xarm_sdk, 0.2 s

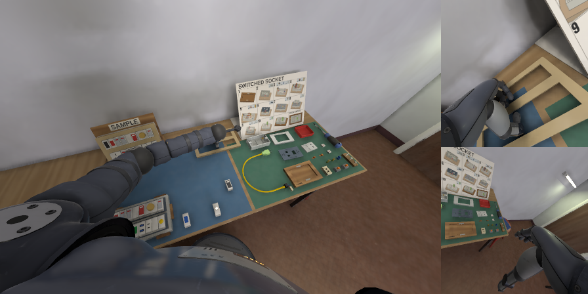R 360 -471 351, 0 0 -100, 97 -25 0, 96, tips 15 -12 123, 21 106 124, 4 106 125, -13 107 122, -28 104 102. L 625 163 3, 0 0 -100, -85 -52 0, 18, tips 17 -24 106, 17 -70 107, 6 -44 75, -10 -40 66, -21 -39 60. Base. Camera 122 16 656, 59 14 -80, 23 -97 0
right.set_servo_cartesian([359.8, -470.7, 351.3, 179.9, 0.0, 75.8])
right.set_gripper_position(850)
right.move_thumb(14.9, -12.0, 123.1)
right.move_index(21.1, 105.6, 124.2)
right.move_middle(4.0, 106.3, 125.3)
right.move_ring(-12.5, 106.7, 121.6)
right.move_little(-28.1, 104.4, 102.2)
left.set_servo_cartesian([625.0, 163.4, 3.3, 179.9, 0.0, -58.6])
left.set_gripper_position(162)
left.move_thumb(17.1, -23.6, 106.4)
left.move_index(17.0, -70.2, 107.5)
left.move_middle(6.0, -43.5, 74.6)
left.move_ring(-9.8, -40.0, 66.4)
left.move_little(-20.9, -39.2, 59.5)
base.move(0.0, 0.0, 0.0)

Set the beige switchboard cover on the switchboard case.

right.set_servo_cartesian([359.7, -470.7, 351.3, 179.9, 0.0, 75.8])
left.set_servo_cartesian([624.8, 163.3, 3.5, 179.8, 0.0, -58.6])
left.set_gripper_position(97)
left.move_thumb(17.1, -28.6, 106.4)
left.move_index(17.0, -65.2, 107.5)
left.move_middle(5.9, -43.6, 74.7)
left.move_ring(-9.8, -40.0, 66.6)
left.move_little(-20.5, -39.2, 59.7)
